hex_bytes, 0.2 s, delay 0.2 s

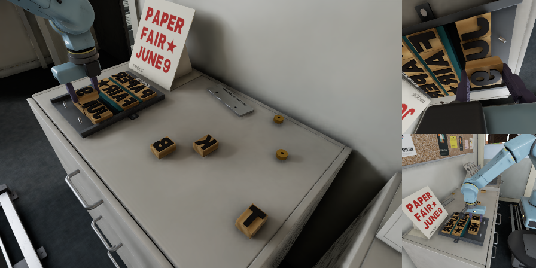R -286 367 579, 0 100 -1, -71 -1 -70, 49. Base. Camera 434, 2 67 74, 100 -2 0

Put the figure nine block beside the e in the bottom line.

6A67F084980080080072F800800800
